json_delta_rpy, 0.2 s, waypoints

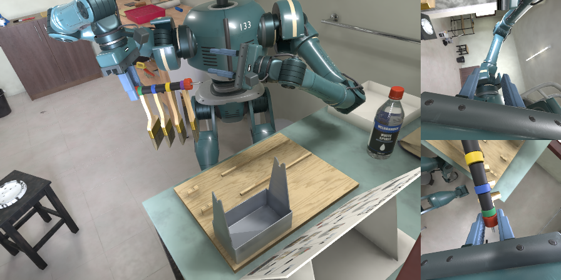R 418 -254 1114, 5 13 -99, 98 -21 2, 23. L 321 -51 1128, -44 -89 10, -28 24 93, 41. Base. Camera 1069 -49 1433, -79 -5 -61, 4 99 -13

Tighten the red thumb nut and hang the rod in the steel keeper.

{"right": {"position": {"x": -0.2, "y": 0.1, "z": 1.0}, "rotation": {"roll": 0.3, "pitch": -0.1, "yaw": 0.0}, "grip": 0.00}, "left": {"position": {"x": -47.4, "y": 3.1, "z": -3.7}, "rotation": {"roll": -2.8, "pitch": 4.3, "yaw": -5.3}}, "base": {"forward": -0.1, "left": -0.1, "turn_left": 0.0}}
